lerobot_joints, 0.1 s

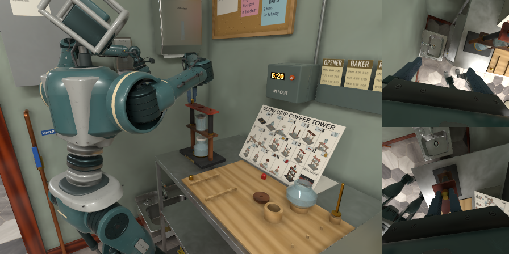R joints 102 4 -93 52 -80 95 -17, 570 -23 300, 0 0 -100, 91 -42 0, 18. L joints 136 45 -130 97 -60 66 -164, 511 226 348, 24 -19 -95, -40 -91 8, 110. Torso joints 439. Base. Camera -385 -722 566, 76 56 -33, 59 -81 -2
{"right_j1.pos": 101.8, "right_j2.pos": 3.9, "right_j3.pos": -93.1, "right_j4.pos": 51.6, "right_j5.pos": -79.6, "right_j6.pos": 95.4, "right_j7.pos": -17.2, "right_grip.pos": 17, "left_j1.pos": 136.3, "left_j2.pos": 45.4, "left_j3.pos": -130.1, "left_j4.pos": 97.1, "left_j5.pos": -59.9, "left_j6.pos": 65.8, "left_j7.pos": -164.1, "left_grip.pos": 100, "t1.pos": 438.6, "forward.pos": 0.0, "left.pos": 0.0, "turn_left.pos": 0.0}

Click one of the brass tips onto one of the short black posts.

{"right_j1.pos": 101.1, "right_j2.pos": 4.0, "right_j3.pos": -93.4, "right_j4.pos": 51.7, "right_j5.pos": -79.9, "right_j6.pos": 94.9, "right_j7.pos": -17.2, "right_grip.pos": 9, "left_j1.pos": 136.2, "left_j2.pos": 45.4, "left_j3.pos": -130.1, "left_j4.pos": 96.9, "left_j5.pos": -59.9, "left_j6.pos": 65.8, "left_j7.pos": -164.2, "left_grip.pos": 100, "t1.pos": 438.4, "forward.pos": 0.1, "left.pos": 0.2, "turn_left.pos": 0.0}
